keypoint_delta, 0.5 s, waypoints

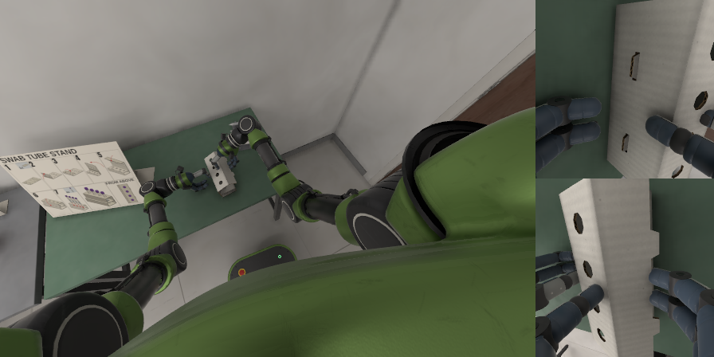R -199 737 433, -33 93 -16, 83 37 42, 41, tips 0 -28 145, 12 30 147, -12 30 148. L -275 795 395, 71 60 36, 54 -80 27, 36, tips 0 26 128, 12 -28 131, -12 -28 131. Base. Camera 832, 0 89 45, 100 0 0

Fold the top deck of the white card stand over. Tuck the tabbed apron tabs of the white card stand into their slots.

R497519498500494498472490484t500514498i500476493m500474492 L505501503508493502492513494t500513505i500500500m500499500 B500500500
